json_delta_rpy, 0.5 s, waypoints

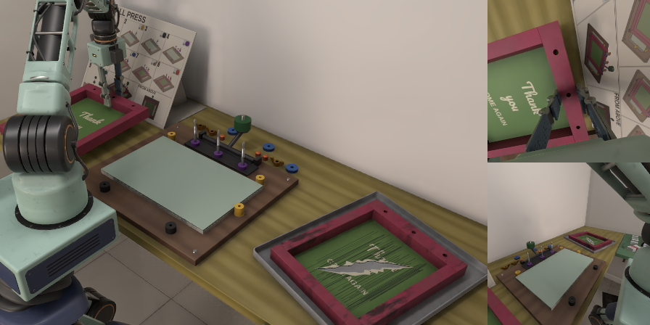R 508 400 877, 1 -1 -100, 100 3 1, 35. Base. Camera -387 -781 1621, 66 49 -56, 62 -79 3

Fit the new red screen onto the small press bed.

{"arm": {"position": {"x": -5.3, "y": -61.2, "z": 78.9}, "rotation": {"roll": 0.2, "pitch": 0.3, "yaw": -0.7}, "grip": 0.15}, "base": {"forward": 0.1, "left": 0.1, "turn_left": 0.0}}
